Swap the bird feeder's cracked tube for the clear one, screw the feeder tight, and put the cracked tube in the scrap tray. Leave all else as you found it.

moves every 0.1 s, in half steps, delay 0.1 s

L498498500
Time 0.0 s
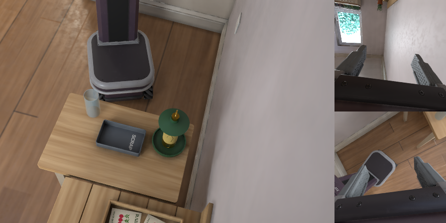C560 R440744524541590484450508414094e423638577 L556731514491508401599493491094e552659578

B503500499
R498498502 B511500496
L500500498 B521499493
B532498489
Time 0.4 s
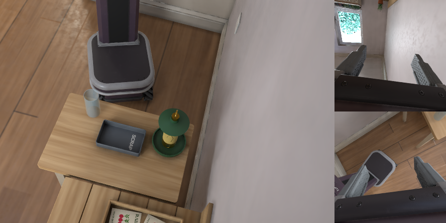C560 R439744523541590483449507414094e424638575 L556730511490507401599493490094e552659576

B542498486
B549497483
B556496480
B561496479
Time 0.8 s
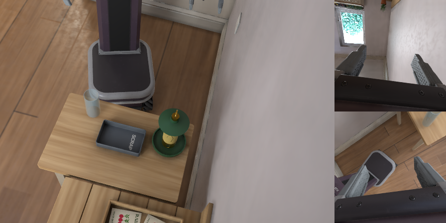C560 R438744504540590482445507417094e424638559 L554731487486508401599493485094e553659555

B564497478
B566496477
R500500498 L500500500 B565496477
B561496479
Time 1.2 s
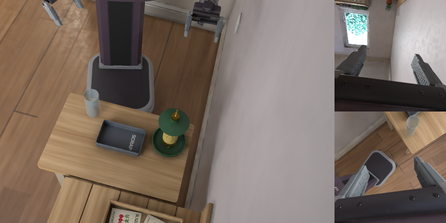C560 R434744477538590479439507421094e424638534 L548731452479508403597493478094e552659521

B559497480
B552497482
B546497484
B537498487
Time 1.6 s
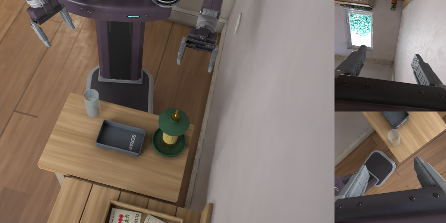C560 R429744455537590477435508425094e423638512 L541731423473508404596493473094e550659491

B527499491
B516499495
hold
hold
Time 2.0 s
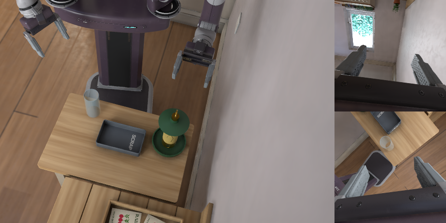C560 R427744445537590476433508426094e421638501 L538731411471508405595493470094e548659476

hold
hold
hold
hold
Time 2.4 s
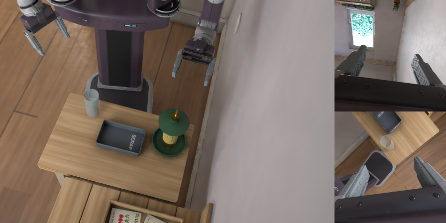C560 R427744446537590476433507426094e421638500 L538731412471507405595493470094e548659476

hold
hold
R520514491496498496500 L498504500505500480500
R543530473492494494500 L498512496513498460500
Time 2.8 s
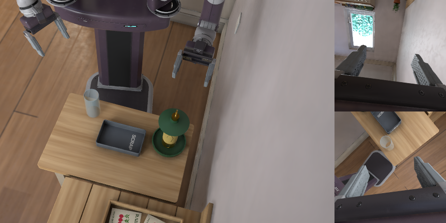C560 R427745445537590475433507426094e421638500 L538731412471509405595491470094e548659476

R559542462490492492500 L498520492520500445500
R569552456488492488500e500532426 L496524490524502433500
R573554456488494488500 L498524490526504429500
R573552456488494488500 L498524492528508429500e452462515
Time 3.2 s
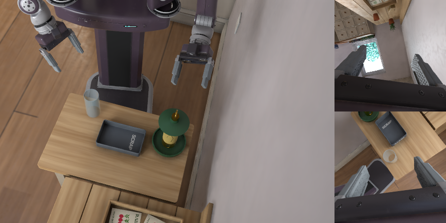C560 R441756436545585472438507422094e420644487 L538736410480534408582454465094e538652480

R575552456486494490500 L500522494530512433500
R575552456486494490460 L500524494534516435460e464474507
R575552456488494490460 L498524494536520435460
R573552456490494490460 L498526496538524439460
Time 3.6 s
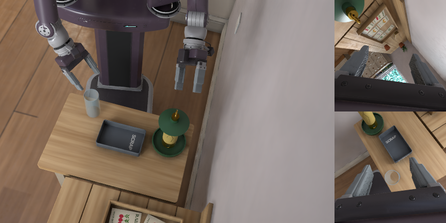C560 R458768426552579468442505418061e425656473 L538742408495561421545430444070e529645483

R573554456490494490474 L498524496542530443500
R575554456488496490500 L498524496544534445500
R573552456490496490500 L496524496543538451500
R573552458490496492500 L492524498545542459500
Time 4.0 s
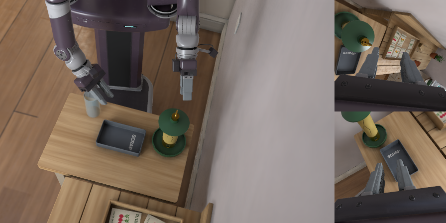C560 R475780416559573465446504416028e434671462 L538748406509581442498442419045e523646483

R573554456490496492500 L494524498547548465500e497510448
R571552456492498492500 L496526496549552473500e502508438
R573554454492498494500 L492526496547556481500e504514434
R575556456494498494500 L490524496544562489500
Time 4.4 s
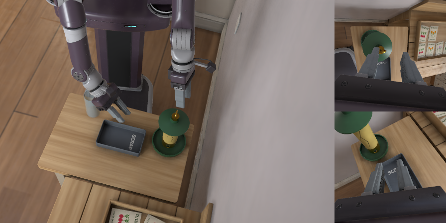C560 R492793405564568464449502414028e443687453 L536754405514594470454479414045e522650474

R573554458494498494500 L490522496540564499500
R569550460494498496500 L488520496536562509500
R557542466494498496500 L490516498526552511500
R543532475 L492512500518538511500
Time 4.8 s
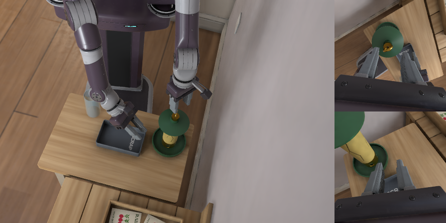C560 R508805395567564463451501413028e452705448 L534759403504600494419500441045e524654460

R520514489 L494504502510520506500
R504502500
hold
R500498502498500500500
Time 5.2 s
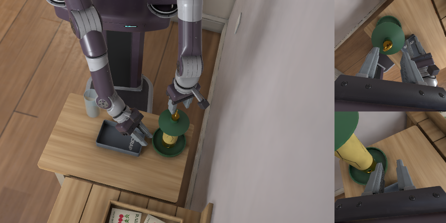C560 R512808393568563462451500413028e455712447 L533760403500600500412500453045e526657456

hold
hold
hold
hold
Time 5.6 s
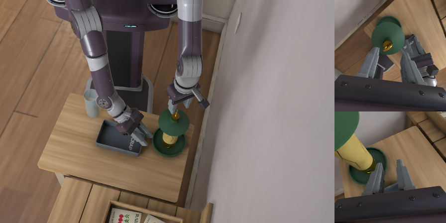C560 R512808393568563462451500413028e456712447 L534760403500600500412500452045e526657456

R496496504 L498496504
L496496504
R498496502 L496496504
hold
hold
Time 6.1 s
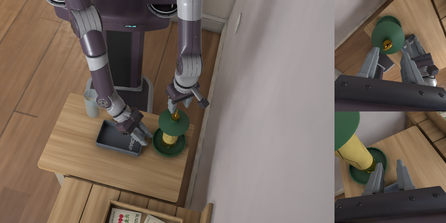C560 R512808393568563462451500413028e455712447 L533759404500600500412500452045e526657456

R498498502
R506508500 L500510506500504500497
R524524497 L500532512500512500500
R542542493 L500550514498516498500
R554558492 L500558514498514498500
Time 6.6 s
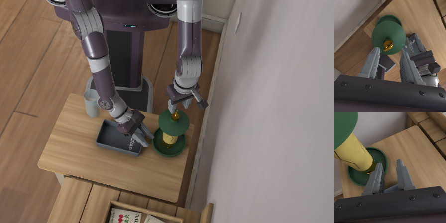C560 R515810393568563462451500413028e457715447 L533763405500600500410500456042e526658455

R552560491 L498554510500510500500
R542552493 L498546506
R528542493 L498532504
R520534493
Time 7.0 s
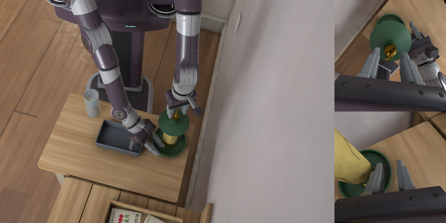C560 R526823390568563463451500413028e463731447 L533775406500600500407500463042e527664451

R512522494498502498472
R504508498
hold
hold
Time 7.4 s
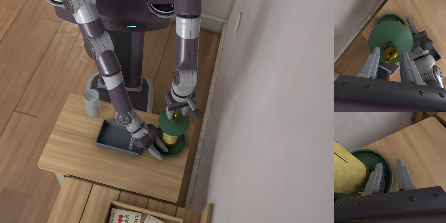C560 R529829389568563462451500413028e464740448 L533777407500600500407500463042e527665450

hold
L498498502
hold
hold
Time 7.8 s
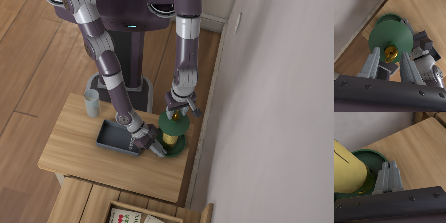C560 R529829389568563462451500413002e464740448 L533777407500600500407500463042e527665450

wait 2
L502500498498506500500
L504502494498512500460
L502500496500508500460
L500498500500502500472
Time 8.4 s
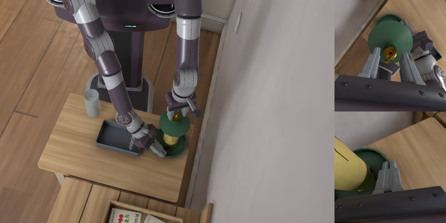C560 R529829389568563462451500413002e464740448 L534777406500600499405500467028e527666450

L498498502
L498498502500492498500
L498498502500452500500
L500498502500412502500
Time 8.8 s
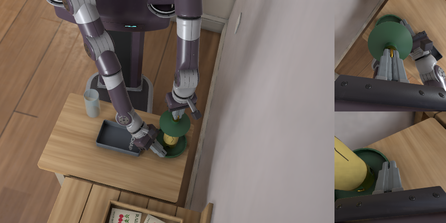C560 R529829389568562462451500413002e464740448 L534777405500600500406500466005e527666449

L500498502500396502500
L498498502500390502500
L498498502500390502500
L498498502500392502500
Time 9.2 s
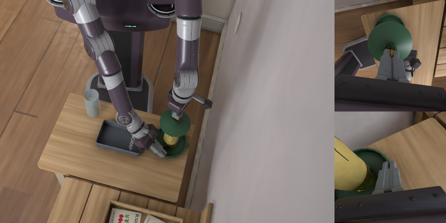C560 R529829389568563462451500413002e464740448 L534777405500600500454500411005e527666449

L498498502498392502500
L498498502498392502500
L498498502498390502500
L498498502498392504500
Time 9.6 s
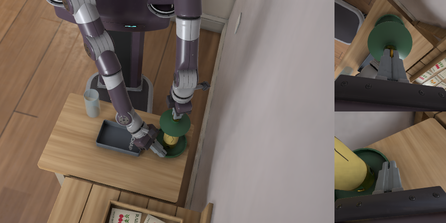C560 R529829389568562462451500413002e464740448 L534777405501600500536500407005e527666449

L498498502498390504500
L498498502498392502500
L498498502498392502500
L498498502498392502500
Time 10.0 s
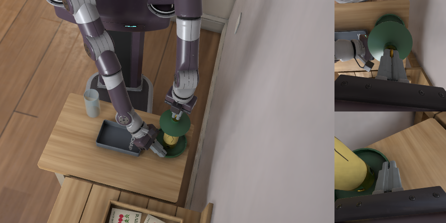C560 R529829389568562462451500413002e464740448 L534777405500600501593500464005e527666449

L498498502496392502500
L498498502496390500500
L498498502498392500500
L498498502498392500500
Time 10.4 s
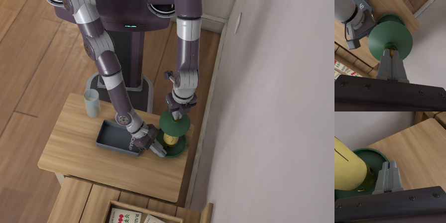C560 R529829389568562462451500413002e464740448 L534777405500600501589500546005e527666449

L498498502498392500500
L498498504498390500500
L498498504498392500500
L498498502498392500500
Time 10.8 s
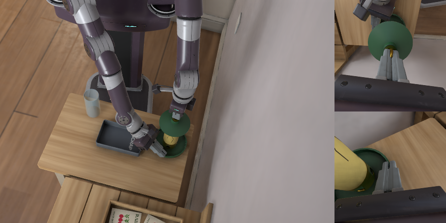C560 R529829389568562462451500413002e464740448 L534777405500600501525499597005e527666449

L498498502498390500500
L498498502498390500500
L496498502498390500500
L498498502498392502500
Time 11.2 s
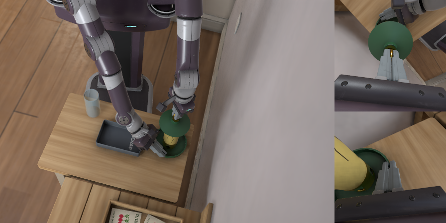C560 R529829389568562462451500413002e464740448 L534777405500600500436500577005e527666449

L498498502498392502500
L498498502498400500538
L498498502498438500500
hold
